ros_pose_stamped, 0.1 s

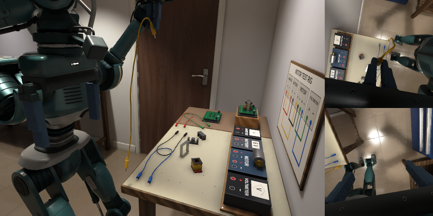R 375 -314 357, 0 0 -100, 0 -100 0, 110. L 377 41 541, 5 -26 -97, -100 2 -6, 10. Base. Camera 639 -561 500, -34 88 -32, 93 36 1
right_pose: {position: {x: 0.3745, y: -0.3137, z: 0.3569}, orientation: {x: 1.000, y: 0.000, z: 0.000, w: 0.000}}
right_gripper: {position: 0.1100}
left_pose: {position: {x: 0.3771, y: 0.0415, z: 0.5406}, orientation: {x: 0.691, y: -0.711, z: 0.112, w: 0.070}}
left_gripper: {position: 0.0100}
base: {forward: 0.0000, left: 0.0000, turn_left: 0.000}

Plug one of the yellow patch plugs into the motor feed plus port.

right_pose: {position: {x: 0.3745, y: -0.3140, z: 0.3568}, orientation: {x: 1.000, y: 0.000, z: 0.000, w: 0.000}}
left_pose: {position: {x: 0.3778, y: 0.0413, z: 0.5402}, orientation: {x: 0.692, y: -0.710, z: 0.113, w: 0.071}}
left_gripper: {position: 0.0000}
base: {forward: 0.0000, left: -0.0001, turn_left: 0.000}
